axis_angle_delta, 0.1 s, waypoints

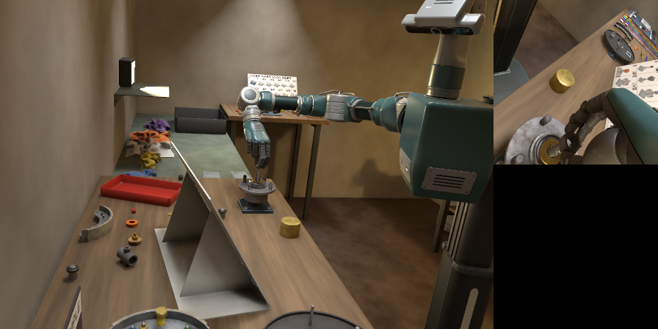R 498 -276 159, -1 1 -100, -51 86 1, 17, tips 15 30 124, 24 63 125, 6 61 125, -11 43 56, -22 42 51. Base. Camera 342 1031 555, 14 -95 -29, -98 -17 8

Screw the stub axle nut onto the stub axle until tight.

position: 0.1 0.0 -0.7; gripper: 0.2; thumb: 0.2 1.0 -0.2; index: -0.1 -0.7 -0.2; middle: 0.0 -0.3 -0.1; ring: 0.0 0.0 0.0; little: 0.0 0.0 0.0
base: 0.0 0.0 0.0
